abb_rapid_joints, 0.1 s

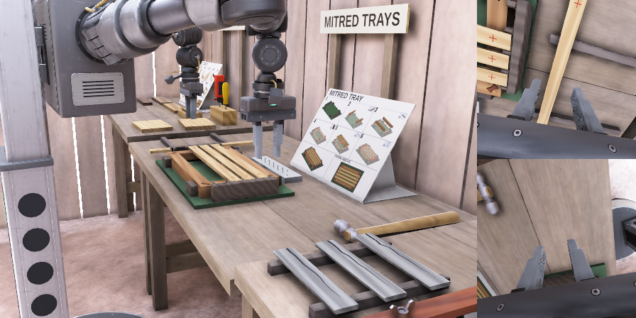R joints 125 72 -125 136 -82 6 -109, 344 -430 187, 0 0 -100, -99 16 -1, 32. L joints 111 41 -123 117 -66 5 -22, 468 301 151, 0 -1 -100, 7 100 -1, 44. Torso joints 710. Base. Camera -176 -1259 434, 46 85 -26, 88 -47 0
T_ROB_R: MoveAbsJ [124.8,72.0,-124.5,136.4,-81.9,6.0,-109.3], vmax, fine, tool0;
T_ROB_R: g_MoveTo 32.0;
T_ROB_L: MoveAbsJ [110.9,41.2,-123.1,117.1,-65.8,5.4,-21.7], vmax, fine, tool0;
T_ROB_L: g_MoveTo 43.6;
Set_torso [710.0];
Set_base [0.0,0.0,0.0];

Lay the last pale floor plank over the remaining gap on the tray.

T_ROB_R: MoveAbsJ [124.8,71.9,-124.5,136.4,-81.9,6.0,-109.2], vmax, fine, tool0;
T_ROB_L: MoveAbsJ [111.2,42.1,-123.4,116.7,-65.9,5.6,-25.0], vmax, fine, tool0;
